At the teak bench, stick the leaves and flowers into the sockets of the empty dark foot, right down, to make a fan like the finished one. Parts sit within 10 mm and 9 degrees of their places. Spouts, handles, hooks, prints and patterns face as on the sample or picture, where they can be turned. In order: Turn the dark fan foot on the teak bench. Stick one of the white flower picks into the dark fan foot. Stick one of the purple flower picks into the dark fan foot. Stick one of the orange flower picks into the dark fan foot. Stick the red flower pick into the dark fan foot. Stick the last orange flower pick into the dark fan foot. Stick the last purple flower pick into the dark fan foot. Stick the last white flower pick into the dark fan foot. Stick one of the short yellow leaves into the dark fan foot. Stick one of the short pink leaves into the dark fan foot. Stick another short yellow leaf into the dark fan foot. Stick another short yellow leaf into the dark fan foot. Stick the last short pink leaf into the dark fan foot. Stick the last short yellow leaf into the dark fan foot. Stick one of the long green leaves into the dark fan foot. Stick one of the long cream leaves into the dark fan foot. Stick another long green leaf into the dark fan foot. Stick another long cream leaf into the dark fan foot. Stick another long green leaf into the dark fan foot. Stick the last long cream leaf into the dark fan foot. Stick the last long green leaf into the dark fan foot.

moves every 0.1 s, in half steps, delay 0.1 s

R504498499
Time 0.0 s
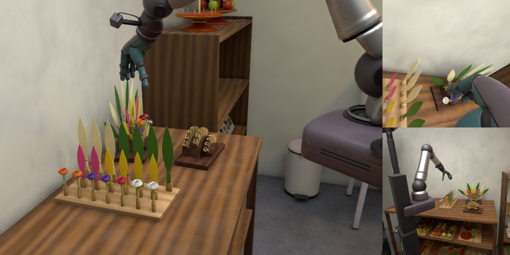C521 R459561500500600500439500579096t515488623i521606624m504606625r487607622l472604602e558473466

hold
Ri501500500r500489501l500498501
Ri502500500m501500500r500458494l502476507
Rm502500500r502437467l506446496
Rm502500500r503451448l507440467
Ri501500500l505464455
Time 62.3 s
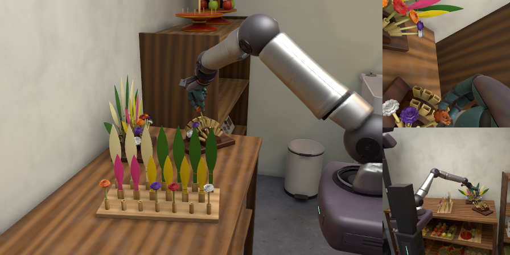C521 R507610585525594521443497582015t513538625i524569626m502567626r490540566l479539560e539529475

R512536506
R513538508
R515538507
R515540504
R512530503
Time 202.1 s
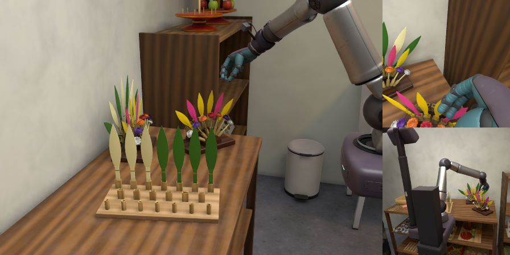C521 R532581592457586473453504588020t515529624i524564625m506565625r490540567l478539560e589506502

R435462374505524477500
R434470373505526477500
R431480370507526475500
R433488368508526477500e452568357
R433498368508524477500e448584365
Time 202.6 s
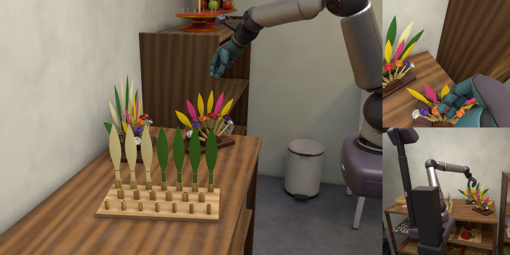C521 R517574564470594485473506596020t515529624i524564625m506565625r490540567l478539560e585510467

R434508370508524477500e448594380
R436520373505526477500e451598397
R438528375505526477500e454600415
R437534378505526477500e456598431
R438538379505524477500e458594449
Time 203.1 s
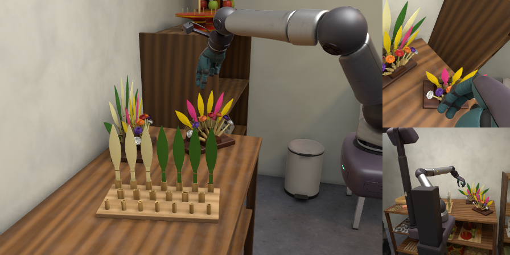C521 R505576540483598494490504599020t515529624i524564625m506565625r490540567l478539560e577526448

R438542379505524479500
R440544381505522479500
R444542390504518485500
R450542403502512489500
R466538428
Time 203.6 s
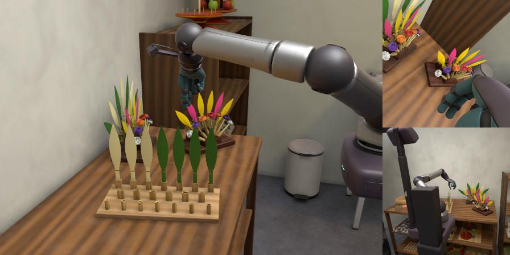C521 R492585515498600500507500600020t515529624i524564625m506565625r490540567l478539560e569543440

R478534452
R491522477
R497512490500500500500
hold
R503498500
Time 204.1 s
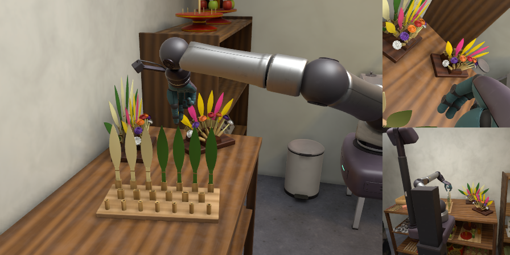C521 R487591505500600500510500600020t515529624i524564625m506565625r490540567l478539560e567549439

hold
hold
hold
hold
R503500505
hold
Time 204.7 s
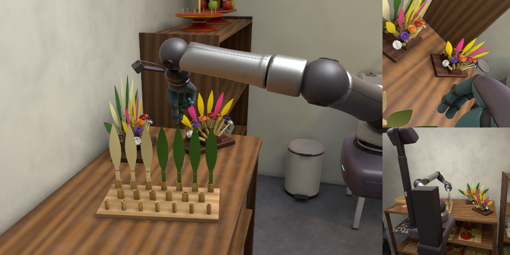C521 R487591505500600501510499600020t515529624i524564625m506565625r490540567l478539560e567549439

R503500505
hold
hold
R504522502
R506546501498500501500e496526488
R504572499
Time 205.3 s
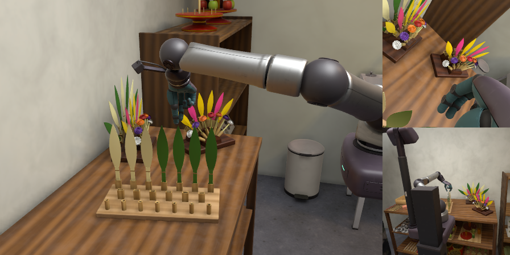C521 R487593505500600501510499600020t515529624i524564625m506565625r490540567l478539560e567550438

R503580500
R504574502
R502556503
R504534502
hold
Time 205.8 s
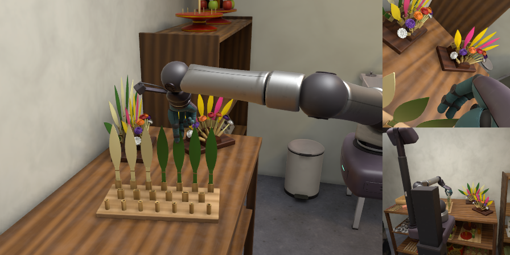C521 R488607505500600500510500600020t515529624i524564625m506565625r490540567l478539560e567555436

hold
hold
hold
Rt501512499i498492498m498491497
Rm498490496
Rt502513498i498492498m499491496
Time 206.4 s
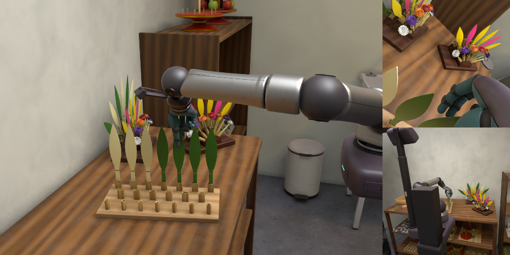C521 R488609505500600500510500600016t515532624i523562625m505562625r490540567l478539560e567556436

Rt501509498i499493498m500492496
Rt501510498i499493498m501492497
Rt502515496i499493498m501492497
Rt501517494i499492497m501492496
Rt502521491i500491496m500491494
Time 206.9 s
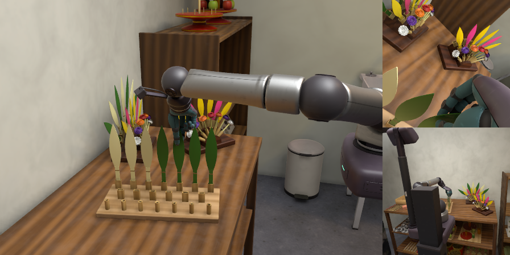C521 R488609505500600500510500600000t517541624i521555623m505553622r490540567l478539560e567556436

Rt502524488i500490495
Rt502524488
Rt501524487
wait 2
R501482502
R501464502
R502438503
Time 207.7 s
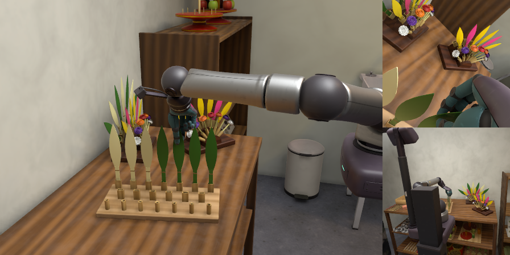C521 R487608505500600500510500600000t517543623i522555623m504554621r490540567l478539560e567556436

R506420505
R513406522e503462518
R525406546e502460520
R539414575
R550426597
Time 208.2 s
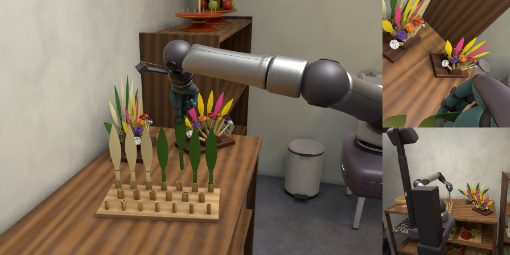C521 R490589511500600500510500600000t517543623i522556623m504554621r490540567l478539560e568547440

R557436611
R560444619
R562450621e496460542
R564452621e495462545
R570456619499496506500e506456543
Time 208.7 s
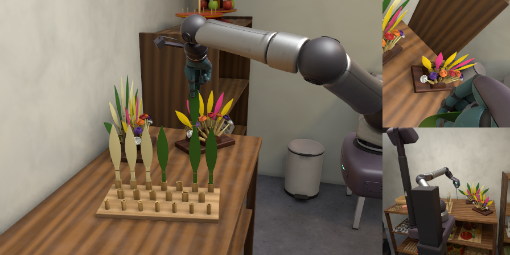C521 R501579532500600500510500600000t517543623i522556623m504554621r490540567l478539560e568539446

R577458617498490511500e517444542
R585462616496486518500
R591466614496482522500
R593474613496480525500
R593478613495478528500
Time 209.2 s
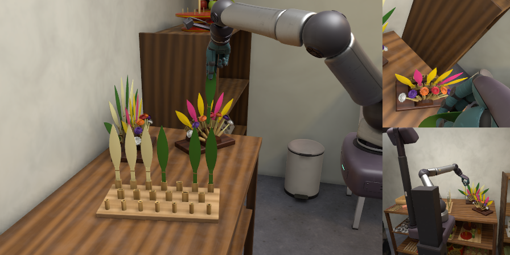C521 R517571556490599497501504600000t517543623i522556623m504554621r490540567l478539560e572526456

R593482616495476528500e571408589
R593486616495476528500e574414604
R592490619495478528500e575424616
R591492617495478528500e574438624
R588494616495478528500e564456627
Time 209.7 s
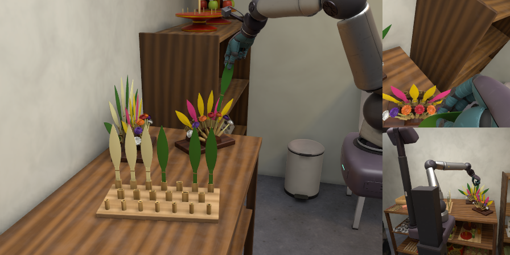C521 R536568583470595488482506598000t517543623i522556623m504554621r490540567l478539560e590505480

R585496616495478528500e547476624
R584500617495478528500e525494627
R584502622495478528500e509512633
R586506623497478530500e499528643
R585512626497478530500
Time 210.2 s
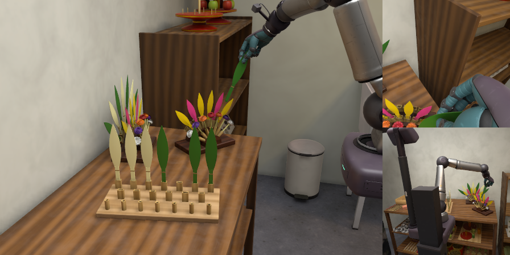C521 R550568604457588479466506594000t517543623i522556623m504554621r490540567l478539560e595503501

R582516626495478528500
R579520628495478528500
R574528627495478528500
R568536626495480528500
R554550616495480528500e557616656
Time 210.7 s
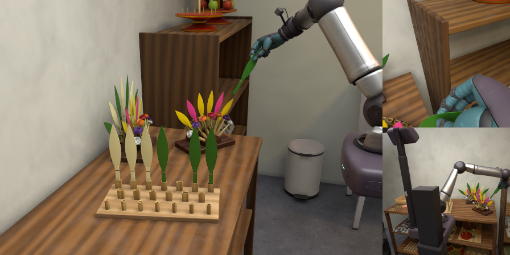C521 R565571630445577468451501587000t517543623i522556623m504554621r490540567l478539560e597515534

R536564605494482526500
R505584580494482526500
R478600552494482526500
R457604519496484522500
R445596495498486518500
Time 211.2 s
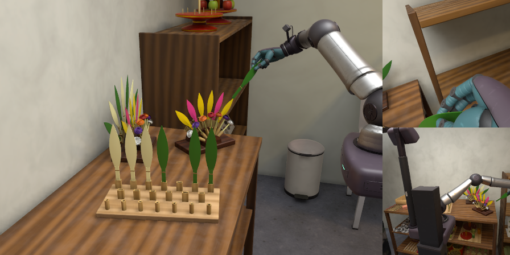C521 R568587648438565456439494579000t517543623i522556623m504554621r490540567l478539560e608539562

R447574481
R457552477500496507500
R474528481
hold
hold
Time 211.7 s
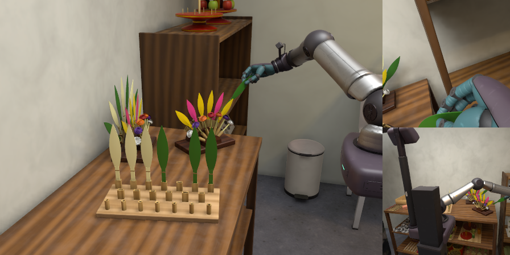C521 R558600645435560453436491576000t517543623i522556623m504554621r490540567l478539560e606548566

hold
hold
hold
R500498497
R500498493
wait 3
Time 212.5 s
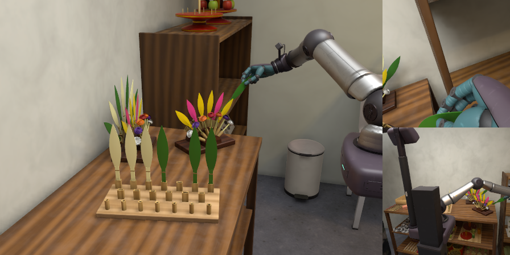C521 R558600645435560453436491576000t517543623i522556623m504554621r490540567l478539560e606548566

hold
R494506492e488502497
R487514485502502499500
R477524477
R471530474
R470530472
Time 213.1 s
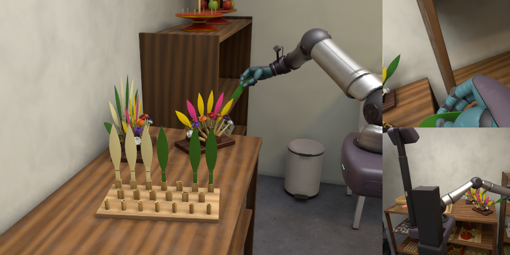C521 R556603643435561454436491577000t517543623i522556623m504554621r490540567l478539560e603547565

R473528475
R475524479
R476522480
R476522480
R475524479
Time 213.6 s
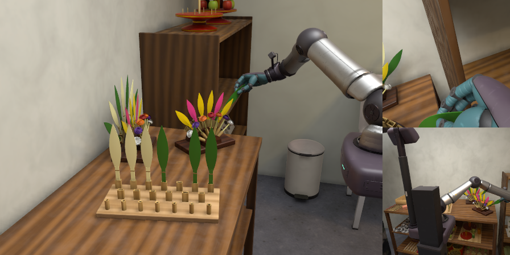C521 R549610638435561454437490577000t517543623i522556623m504554621r490540567l478539560e599546562

R475524479
R475524479
R481518484
hold
hold
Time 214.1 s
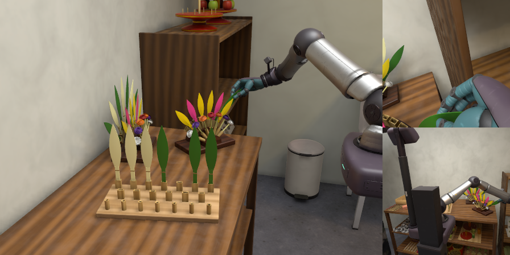C521 R545613635435561454437490577000t517543623i522556623m504554621r490540567l478539560e596546561

R498502494
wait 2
R502496499t500512495i499495498m500496499
R506490501t500501500i500499500m500499500
R513476505t500498500i500502500m500502500
R520458503500502497500t500497500i500504500m500504500e500480490
R517430490501508492500t499491500i500507501m500508501
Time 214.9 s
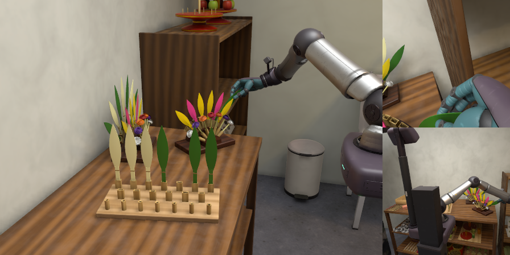C521 R546612636435561454436491577001t517540623i522557623m504555621r490540567l478539560e597545561

R505408469504512485500t499489501i501507502m501509503
R490392445504516482500i501503502m502507503
R483394431505518479500i501501501m502502502
R479420422505516479500i501500500m501500501
R476450421504514482500t499499500e473424397
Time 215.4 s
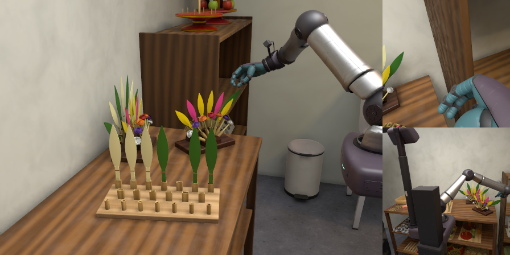C521 R546595630438568461443495582020t516530624i523564625m506565625r490540567l478539560e593529548

R478478432503510488500
R484492447
R493498466499502496500
R496498481
hold
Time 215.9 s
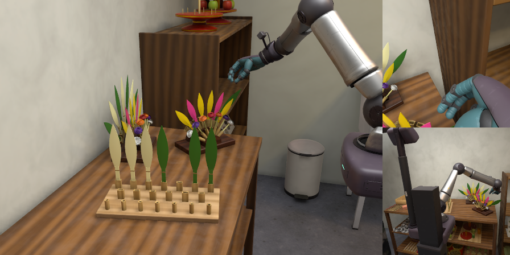C521 R542590617441574467448497586020t515529624i524564625m506564625r490540567l478539560e590517532

R499498496
hold
hold
B504502500
B516507500
B531512500
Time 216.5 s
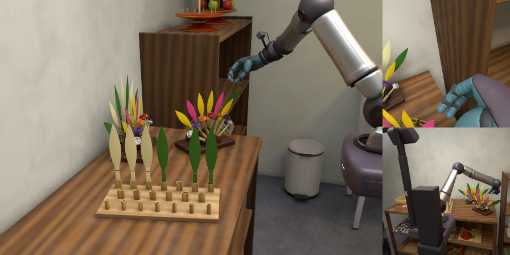C521 R542589616442574466448498586020t515529624i524564625m506564625r490540567l478539560e589517532

B540516499
B539515499
B528511500
R509496499501500502500 B512505500
hold
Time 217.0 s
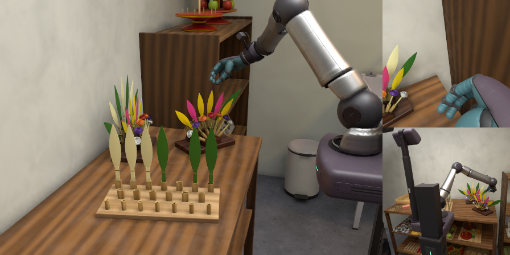C521 R522590615442574466448499585020t515529624i524564625m506564625r490540567l478539560e571517530

hold
R500500500
hold
hold
hold
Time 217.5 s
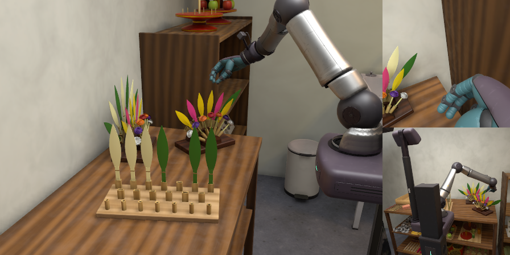C521 R523590615441574466448498586020t515529624i524564625m506564625r490540567l478539560e571517530

hold
R494496485
R484496467
R469492439502504496500
R456488414501508492500
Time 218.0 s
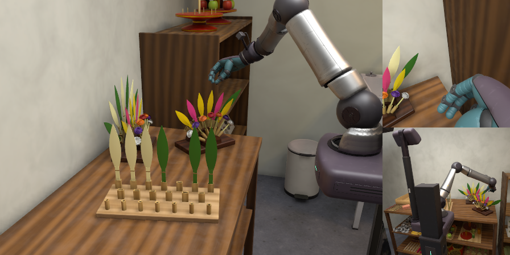C521 R522589613441574466448498586020t515529624i524564625m506564625r490540567l478539560e571516529

R443484393503514483500
R436484379504518478500e504448372
R431486372506520474500e508454364
R430486368506522471500e507466362
R430488368505524469500e504480364
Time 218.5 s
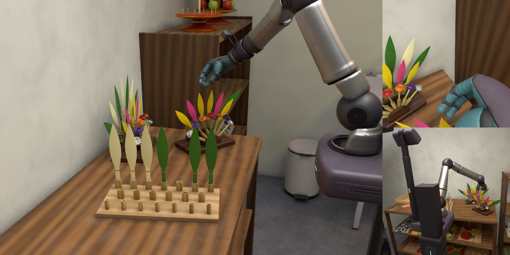C521 R510587593447581473457502590020t515529624i524564625m506564625r490540567l478539560e571506507

R429488369508524470500e496492367
R427490370508524470500e482510368
R425492371506524471500
R425494371506524471500
R426494369506526471500
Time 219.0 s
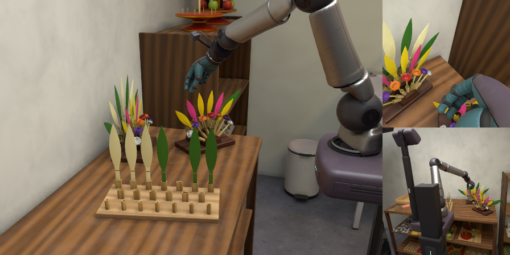C521 R496586566462591485474505596020t515529624i524564625m506564625r490540567l478539560e569505479

R426496369509526471500
R427498368506526471500
R427502370506524471500
R428506372506524471500e447600430
R429508374506524471500e448596451
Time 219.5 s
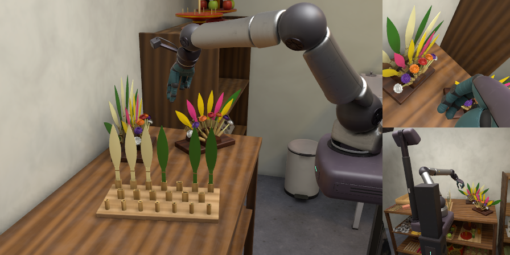C521 R481586539481598494492504600020t515529624i524564625m506564625r490540567l478539560e557524451

R429508374505524472500e449590473
R435510382504520478500e454574491
R443514396501514484500e461560501
R459520421500508490500
R473522448
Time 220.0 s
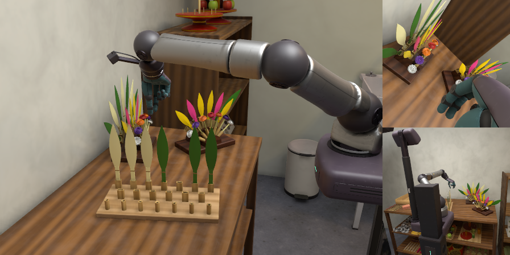C521 R466588512499600501509499600020t515529624i524564625m506564625r490540567l478539560e546543445

hold
R496508491
hold
hold
R503498500
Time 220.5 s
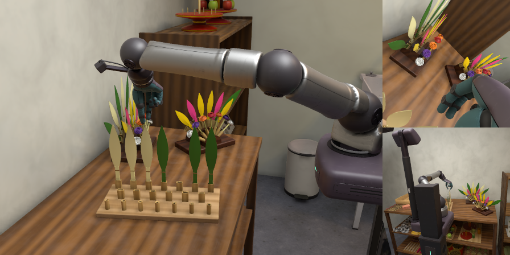C521 R463591507500600500510500600020t515529624i524564625m506564625r490540567l478539560e545545445

hold
hold
hold
R505498504
R506498505
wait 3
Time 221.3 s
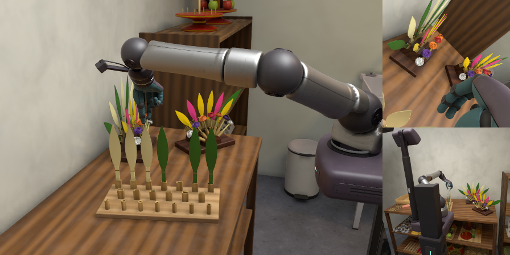C521 R463591508500600500510500600020t515529624i524564625m506564625r490540567l478539560e545545445

R503522500
R502546499
R502574499
R500582500
R501574502
R503556500
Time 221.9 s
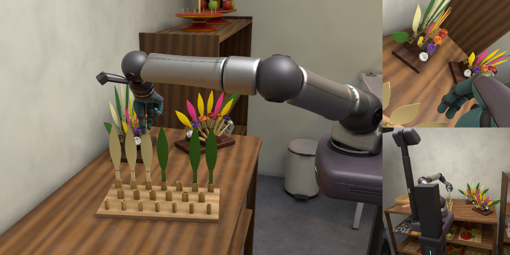C521 R463601507500600500509500600020t515529624i524564625m506564625r490540567l478539560e544548443

R503532500
hold
hold
hold
hold
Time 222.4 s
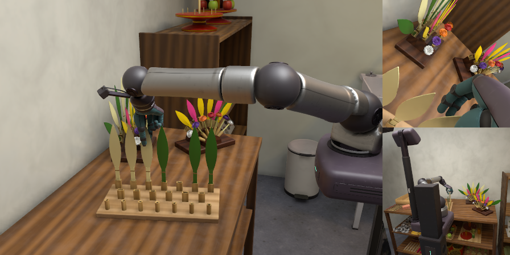C521 R463609507500600500510500600020t515529624i524564625m506564625r490540567l478539560e544551442

Rt502513499i498491498m498491497
hold
Rt502514498i498492498m499491497
Rt501509498i499492497m500492496
Rt501510497i499491497m500492496
Rt501515494i499491496m500491495
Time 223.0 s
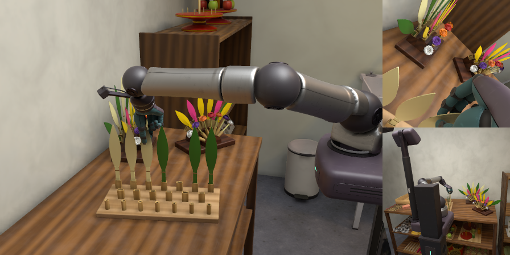C521 R463609507500600500510500600000t517541624i521555623m504555622r490540567l478539560e544551442

Rt502520492i499490496m501491495
Rt502522490m501491494
Rt502523488i499490495
Rt502524487i499490495m501491494
hold
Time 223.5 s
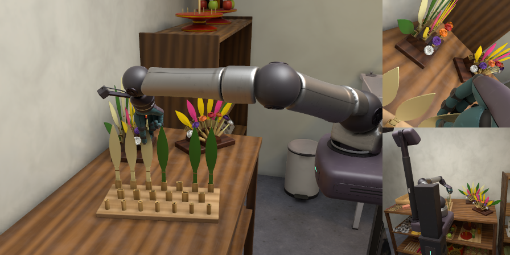C521 R463609507500600500509500600000t517542623i521554623m503553621r490540567l478539560e544551442

R504498502
hold
hold
R503482500
R503464500
R501440502e503482508
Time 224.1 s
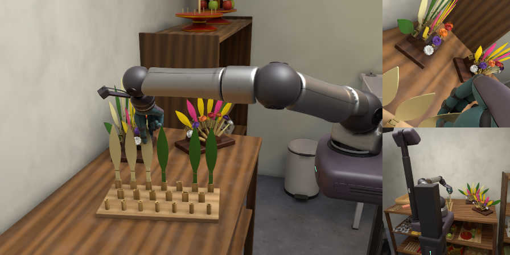C521 R463608507500600500509500600000t517543623i521555623m504554621r490540567l478539560e544551442

R505426507e505476511
R516420523e507470513
R529422543
R546430571
R558432591
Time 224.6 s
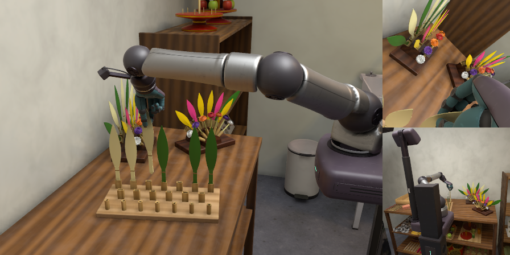C521 R465595510500600500509500600000t517543622i521555623m504553620r490540567l478539560e545545444

R568434606
R572434611
R573434612e514452534
R573436612500500503500e512454538
R576438610499496506500
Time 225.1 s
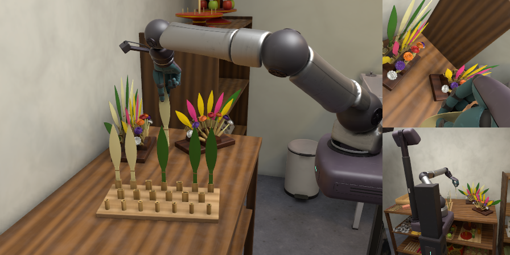C521 R477581531500600500510500600000t517543622i521555623m504553620r490540567l478539560e549534450

R582440611499492508500
R588444609498484511500
R592450609496480515500
R595454609496476518500
R595458609497474520500e572420566
